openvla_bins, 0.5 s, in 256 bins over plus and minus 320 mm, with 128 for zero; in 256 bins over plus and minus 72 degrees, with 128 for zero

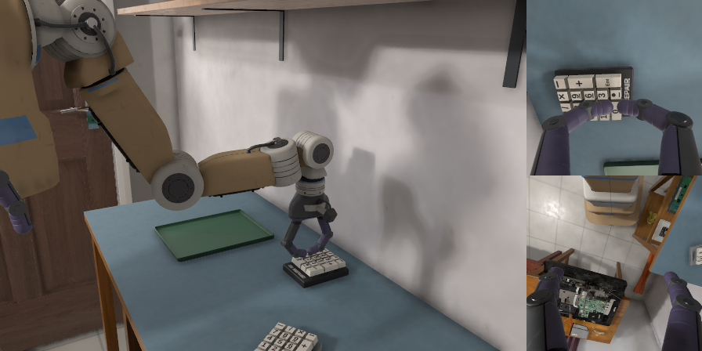R -290 59 393, -1 95 31, 72 -21 66, 126, tips 0 -74 146, 0 74 147. L 94 172 959, 0 95 31, -88 15 -45, 4, tips 0 11 130, 0 -9 130. Base. Camera 514, 0 -95 -31

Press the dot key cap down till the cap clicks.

128 128 128 128 128 128 255 128 128 128 128 128 128 136 104 121 129 129 126 148 128 137 134 128 120 135 128 128 128
